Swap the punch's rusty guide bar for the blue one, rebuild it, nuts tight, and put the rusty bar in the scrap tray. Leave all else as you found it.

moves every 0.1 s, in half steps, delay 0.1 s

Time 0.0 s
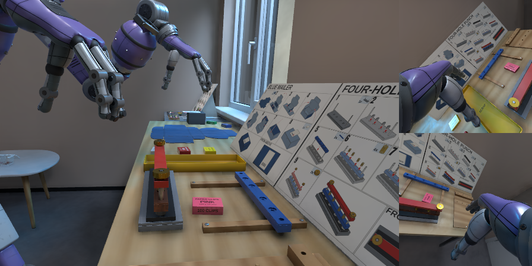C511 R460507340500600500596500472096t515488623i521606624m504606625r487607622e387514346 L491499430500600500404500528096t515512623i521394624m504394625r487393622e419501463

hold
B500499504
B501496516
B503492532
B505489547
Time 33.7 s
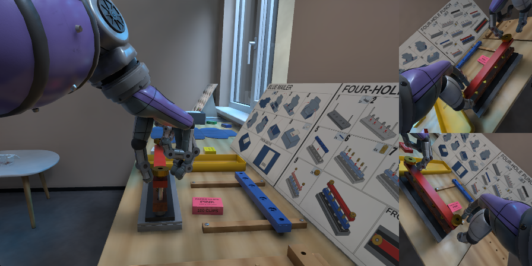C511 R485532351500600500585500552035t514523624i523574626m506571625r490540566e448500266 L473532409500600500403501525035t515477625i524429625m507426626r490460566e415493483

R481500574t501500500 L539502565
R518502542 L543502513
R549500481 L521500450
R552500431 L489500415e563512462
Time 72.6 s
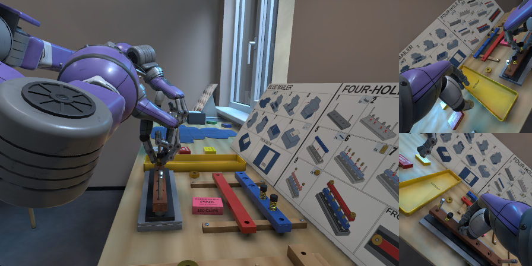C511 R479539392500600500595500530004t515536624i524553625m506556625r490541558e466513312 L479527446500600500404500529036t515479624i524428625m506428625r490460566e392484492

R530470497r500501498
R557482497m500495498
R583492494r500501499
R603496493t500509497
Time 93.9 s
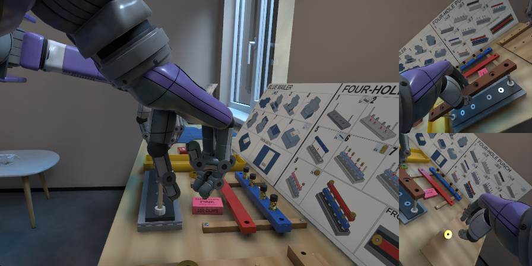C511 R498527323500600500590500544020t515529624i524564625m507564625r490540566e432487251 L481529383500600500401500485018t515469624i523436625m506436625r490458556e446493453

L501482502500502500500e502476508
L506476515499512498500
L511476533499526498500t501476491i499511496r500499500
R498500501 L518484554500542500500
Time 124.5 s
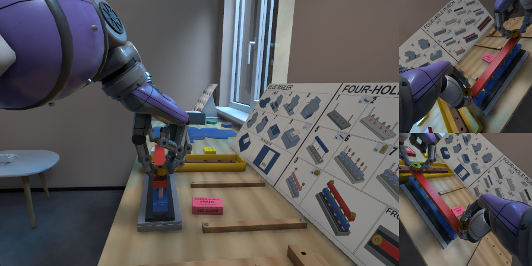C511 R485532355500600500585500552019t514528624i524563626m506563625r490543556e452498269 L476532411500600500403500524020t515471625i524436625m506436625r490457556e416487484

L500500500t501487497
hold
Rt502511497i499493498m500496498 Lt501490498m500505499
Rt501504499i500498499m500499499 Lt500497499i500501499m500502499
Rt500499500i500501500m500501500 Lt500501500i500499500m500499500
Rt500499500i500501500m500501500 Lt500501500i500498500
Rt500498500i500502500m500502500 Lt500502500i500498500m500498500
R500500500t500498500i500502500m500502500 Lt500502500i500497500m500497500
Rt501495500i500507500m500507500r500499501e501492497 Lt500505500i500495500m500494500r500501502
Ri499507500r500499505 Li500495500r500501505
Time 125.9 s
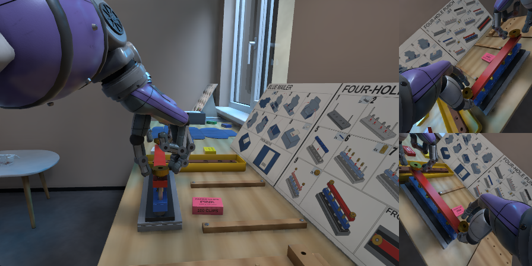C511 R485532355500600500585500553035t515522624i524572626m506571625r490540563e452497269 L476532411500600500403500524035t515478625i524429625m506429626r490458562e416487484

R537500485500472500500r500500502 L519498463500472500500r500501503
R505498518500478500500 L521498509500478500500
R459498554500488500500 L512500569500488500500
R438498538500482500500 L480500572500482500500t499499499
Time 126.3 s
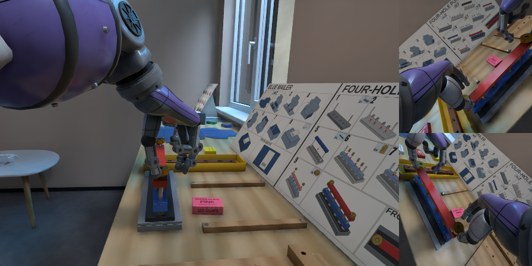C511 R488532356500600500577500564037t511520624i524571626m506571625r490540566e451496267 L479532410500600500401500510037t520481625i524429625m506428626r490460566e422488480

R452500491500472500500t505504500 L458500532502472499500t494494499
R506502443500478500500t501502500 L464500458503478501500t498498499e541504476
R553502433500490500500t500501500 L492500413501490502500t500499500e585508443
R565502470500484500500 L525502432500484500500i500504500e582510440
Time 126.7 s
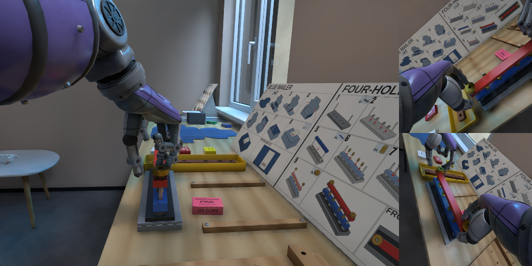C511 R483532354500600500566500575036t515522624i524572626m507575626r490540566e448496264 L474532411500600500400500495037t514478624i524424626m506428626r490460566e418488482

R545500517500474500500i499496499 L543502479500474500500m500504499e551506459
R487500552500478500500 L526500545500478500500e486498512
R438500558500488500500 L497500583e436490550
R431498519500484500500t501500500 L465500562500494500500t498500500
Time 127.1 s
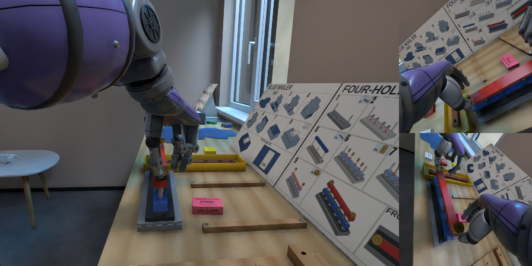C511 R485532358500600500554500584038t511518625i524571625m506572625r490540566e451496267 L479532414500600500402500481039t520482625i524429626m506429625r490460566e424489479

R457500475500474500500t505505500i500501500 L454500516500492500500t494495499
R524502447500480500500 L477502449t498498500
R571502451501488502500 L511502415t500499500
R573500488501482502500e521496518 L535502434e567504444
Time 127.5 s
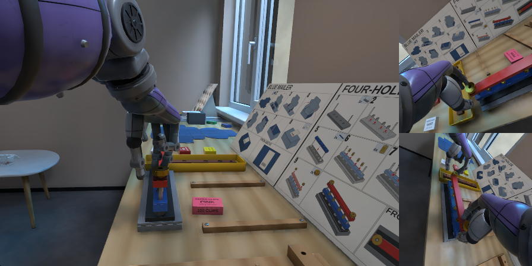C511 R484532353500600500542500591036t515523624i524572625m507575626r490540566e447495263 L474532411500600500403500476036t514478624i523425626m506428626r490460566e423489479

R537500530500474500500t499500500i499496500e538504537 L542502485
R473500546499480498500e525504525 L519500549500500500500
R426500535499490498500 L489500585
R430500497500484500500t502500500 L462498561
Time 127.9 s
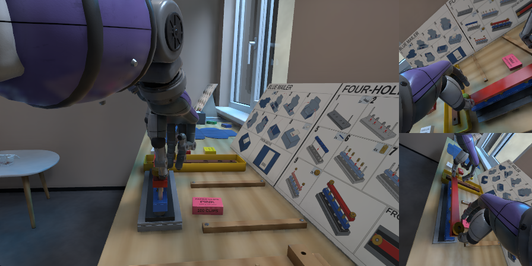C511 R484532358500600500528500596038t510518625i523571626m506572625r490540566e451495267 L478533414499600500403499477038t519482625i524429626m506429625r490460566e424489478

R469500464500472500500t505505500 L456498512t495495499
R535502456501478502500t502501500 L480502450t499499500
R581500473501490502500 L511502415e578510438
R571502510500484500500 L536502435e563502448
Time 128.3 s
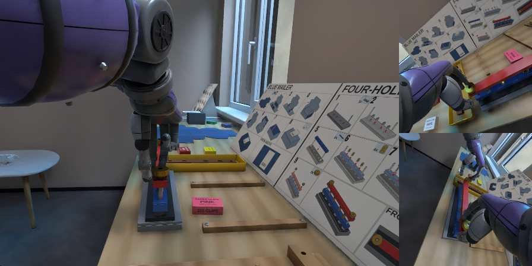C511 R484532353500600500514500599036t515522625i524572626m507575626r490540566e448494264 L474532411500600500403500476037t515478624i523424626m506428626r490460566e423490479

R527500538499474498500i499497499 L543502484m501504499
R459500538500480500500t499500500 L521500548
R417498515500490500500 L489498585
R433498477500482500500t501501500 L462498564
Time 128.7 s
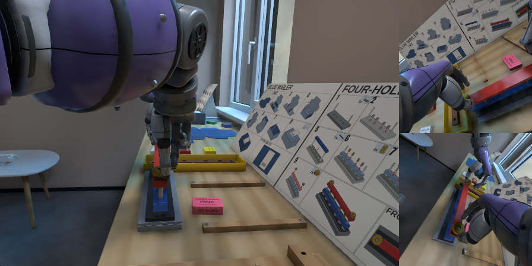C511 R486533358500600500500500600037t511519625i523571625m506572625r490540566e454496271 L479533411499600500403499477038t520482625i524429626m506429625r490460566e429490474

R482500458500472500500t504505500 L455500513t495494499
R548502467500480500500t501501500 L480502450t499498499e539502472
R585502498499490503500e538500541 L514502416e581506436
R565502529498488501500 L536502435e566502444
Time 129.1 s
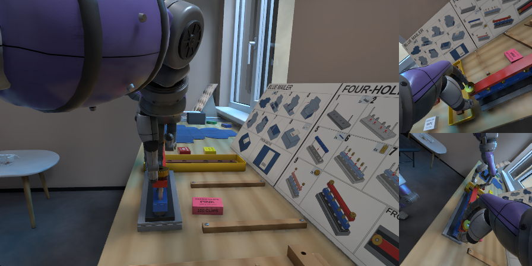C511 R485532353500600501485499599036t515522625i524572625m507575626r490540566e451496267 L474532411500600500403500476036t515477624i523424626m506428625r490460566e423490479

R514500543499484498500 L542500485
R451498526499488498500 L519498549
R418498494 L488498584
R440500464 L462500561
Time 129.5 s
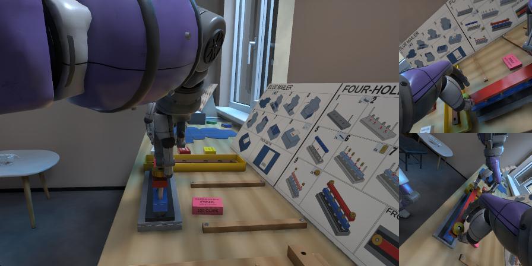C511 R482533357500600500477500597038t511518625i523572625m506572625r490540566e455496272 L478532414499600500403499477038t518482625i524429626m506429625r490460566e424489478

R489500458t504505499 L456500512t496495500
R551502477t501502500 L480502450t499499500
R584502509e539500543 L512502416e579508435
R565502533e542498548 L536502435e563502448
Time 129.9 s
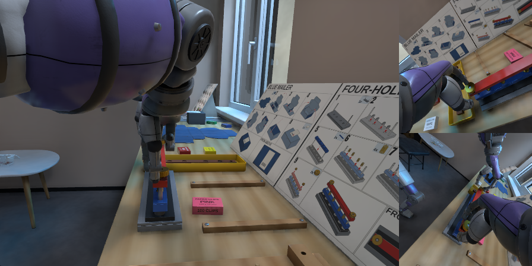C511 R488533354500600500476500597036t515523625i524574626m506573626r490540566e455496272 L474532409500600500403500476037t515478624i523427626m506425626r490460566e428490475

R515500540 L543502484e522496481
R449498523 L520498546e467492531
R416498495t500499500 L491498584e427490562
R437500463 L463498563t499499500e433492552
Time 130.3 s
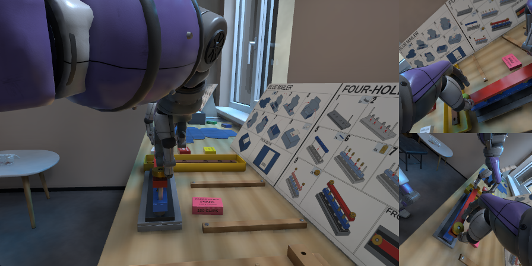C511 R482533357500600500477501597038t511518625i523572625m506572625r490540566e455496272 L478533414499600500403499477038t518482625i524429626m506429625r490460566e424489478

R488500456t505504499 L456500512t496495500
R551502477t501502500 L478504451
R585504507 L509502416
R566502535 L535502434t501500500
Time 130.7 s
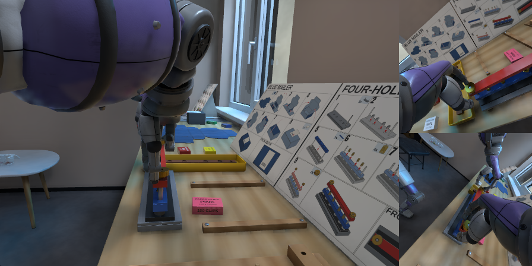C511 R485533353500600500477500597036t516522625i524572625m507575626r490540566e452495269 L474532411500600500403500476036t514478625i523424626m506428625r490460566e423490479

R514500543 L543502484e524496481
R449498523 L521498548e467486531
R415498493 L489498585e427486562
R438498465 L463498563e433492552
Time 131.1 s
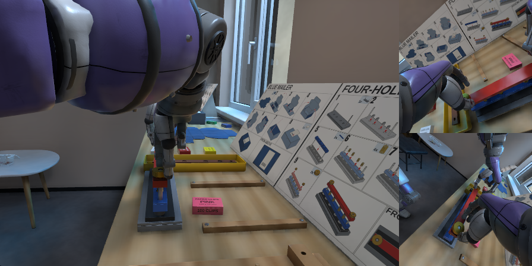C511 R482533357500600500477500597038t512519625i523572625m506572625r490540566e455496272 L478533414499600500403499477038t519482625i524429626m506429625r490460566e424489478

R489500458t504504499 L456500512t495495499e474500519
R551502477 L480502450e539508470
R583502508 L512502416e578514438
R565500533 L536502435e564508445
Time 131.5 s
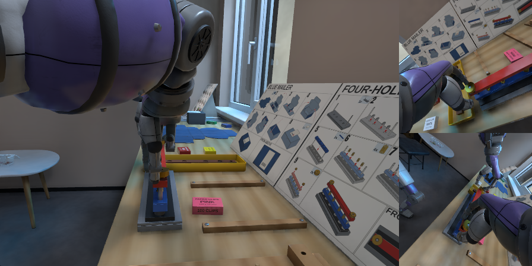C511 R488533354500600500476500597036t515523624i524575626m506573626r490540566e455496272 L474533409500600500403500476036t515477624i523427626m506425626r490460566e428490475

R517500541t500499500 L541502480e524500478
R475498518 L514498522
R458500486 L482498539
R471500479 L478500527t500501500
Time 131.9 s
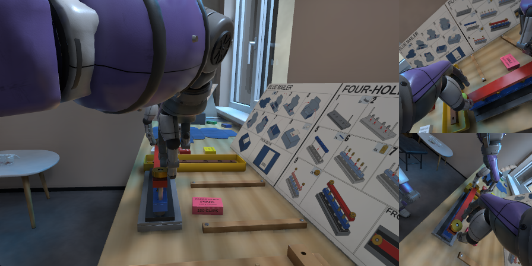C511 R487533356500600500477500597034t515522624i523572625m506572625r490540566e456496273 L477533410500600500403500477033t515477624i524429626m506429625r490460566e428490475

R488500490 L491500509
hold
hold
R523500517 L516500480
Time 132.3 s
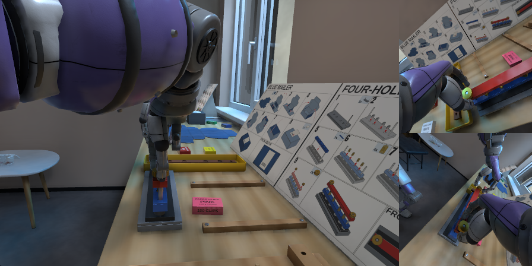C511 R485533355500600500477500597035t515522624i523572625m506572625r490540566e455496272 L476533411500600500403500477034t514478624i524429626m506429625r490460566e426490477

R531500529 L530500471
R485502515e503496501 L516500517
R432500487e469492460 L488500570
R437496463e459490449 L461498562t498498500
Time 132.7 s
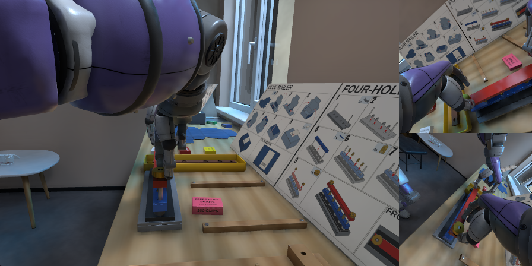C511 R485533358500600500477500597037t512519624i523572625m506572625r490540566e457497275 L480533411499600500403499477038t520482625i524429626m506429625r490460566e429490475

R485498458t504504500 L454500516t495493499
R551502477t501502500 L479502452t499498500
R587502506t500501500 L512502416e578508438
R565502533 L536502435
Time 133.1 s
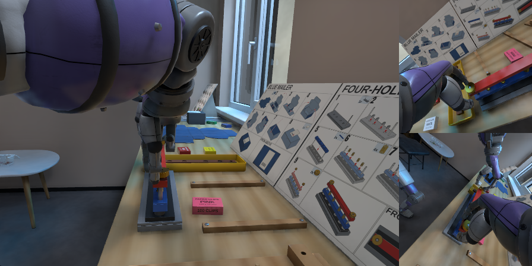C511 R488533354500600500476500597037t516522624i524575626m506573626r490540566e455496272 L475533408500600500403500476036t515478624i523427626m506426626r490460566e428491475

R511502542 L543502486
R450498525 L519498549m500501500
R415498493 L489498585
R438498465 L462500561
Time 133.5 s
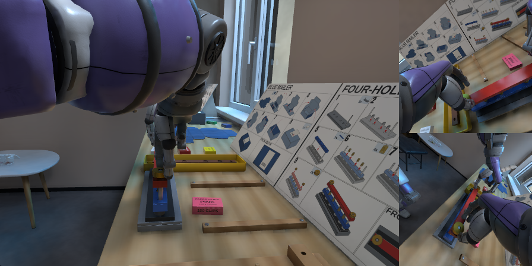C511 R482533357500600500477500597038t512518624i523572625m506572625r490540566e455497272 L478533414499600500403499477039t519483625i524429626m506429625r490460566e424490478

R486500457e472488465 L456500512t495494499e475494520
R551502477e507492505 L480502450t499498500e539504475
R586502508e539502543 L512500416e578510438
R566500535 L536502435t501500500e564508445
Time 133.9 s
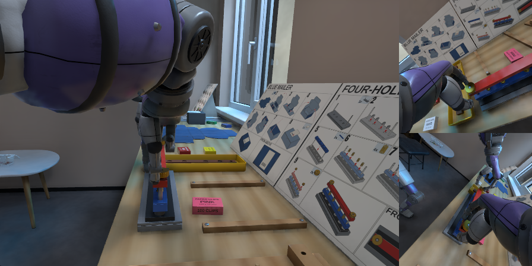C511 R486533353500600500477500597037t515522624i524572625m507575626r490540566e453495269 L474533411500600500403500476036t514477625i523425626m506428626r490460566e423490479

R513500541 L543502486e520500482
R449500523 L519498549e465492532
R415500493 L490498583e427488562
R438500465 L464498560
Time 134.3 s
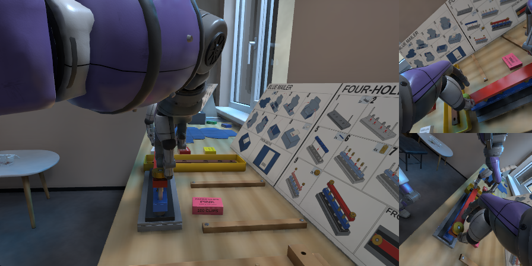C511 R485533358500600500477500597037t511519624i523572625m506572625r490540566e457496275 L479533412499600500403499477038t521482625i524429626m506429625r490460566e429490475

R489500458t504504500 L456500512t494495499
R549502478t501501500 L479504452t499499500
R583502508 L512502416
R565500533 L535502434e566504446
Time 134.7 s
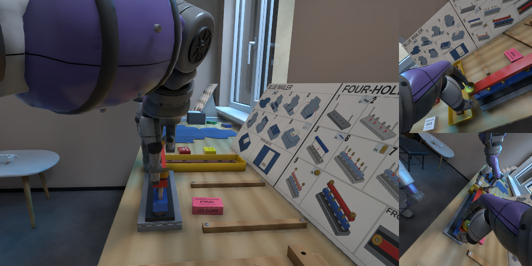C511 R485533353500600500477500597036t515522624i524572625m507575626r490540566e452496269 L474533411500600500403500476037t515478624i523424626m506428626r490460566e423490479

R515500542 L542500482
R449498523e493500490 L521498548
R415498493e466494457 L491498584
R438500465e459490449 L463500563
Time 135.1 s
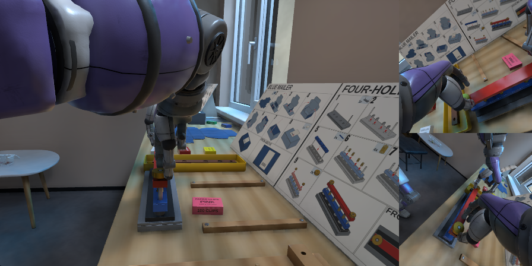C511 R483533357500600500477500597038t512518624i523572625m506572625r490540566e455496272 L478533414499600500403499477039t519483625i524429626m506429625r490460566e424489478

R486500457t504505500 L456500515t495494499
R551502477t501501500 L478502451t499498500
R584502509 L512502416t500499500
R564502534 L536502435
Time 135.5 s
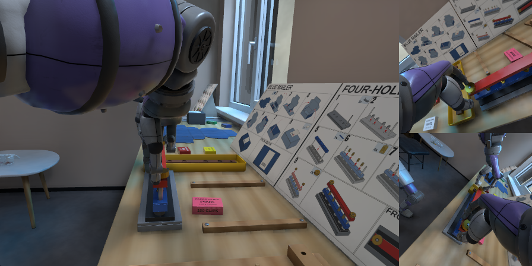C511 R486533353500600500477500597036t515522624i524573625m507575626r490540566e453496269 L474533411500600500403500476036t515478625i523424626m506428626r490460566e423490479

R515500542 L542502482
R449498523 L520498546e469484530
R415498493e467492454 L491498584
R438500465t501501500 L463498563
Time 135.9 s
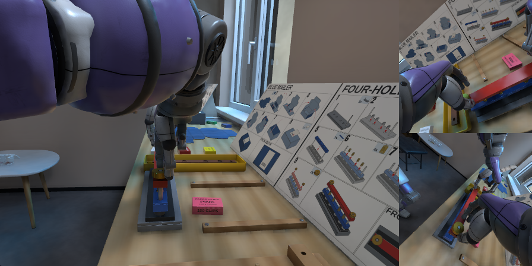C511 R485533358500600500477500597038t512518625i523572625m506572625r490540566e457497275 L479533411499600500403499477037t522481625i524429626m506429625r490460566e429490474

R486500457t503505500 L457500516t492494499
R549502478t501501500 L481502451t498498500
R585502507 L511502415
R564500534 L536502435t501500500
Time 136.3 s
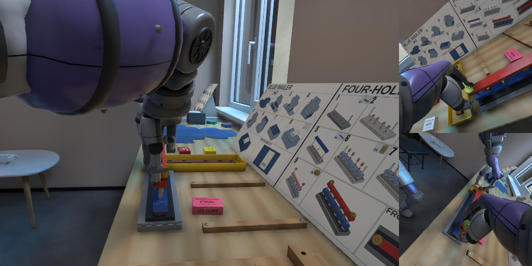C511 R486533353500600500477500597036t515522625i524573625m507575626r490540566e453496269 L474533411500600500403500476036t514477625i523424626m506428626r490460566e423490479

R514500543 L542502485
R449498523e493496490 L519498549e465486532
R415498493e465492455 L489498585e427482562
R438500465t501501500 L464498560e436490550
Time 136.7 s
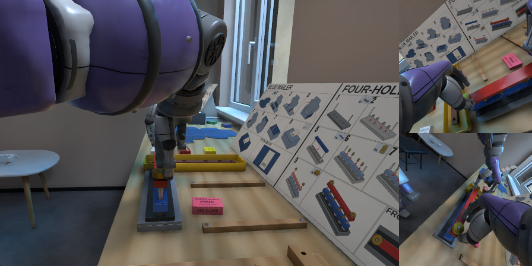C511 R485533358500600500477500597038t512519625i523572625m506572625r490540566e457497275 L479533411500600500403499477036t523480625i524429626m506429625r490460566e428490475

R486500457t503505500 L457500516t490496499e471498522
R549502478t500502500 L479502452e536508474
R585502507 L512502416t499500500e578514438
R564502534 L536502435e564508445
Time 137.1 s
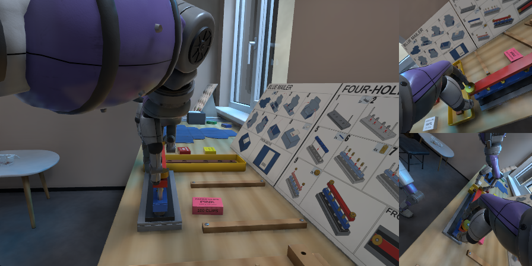C511 R488533354500600500477500597036t515523625i524575626m506573626r490540566e455496272 L475533409500600500403500476037t515478624i523427626m506425626r490460566e428491475

R516500539 L541500480
R473498517 L514498522
R458498486 L482500539
R471500479 L478500527
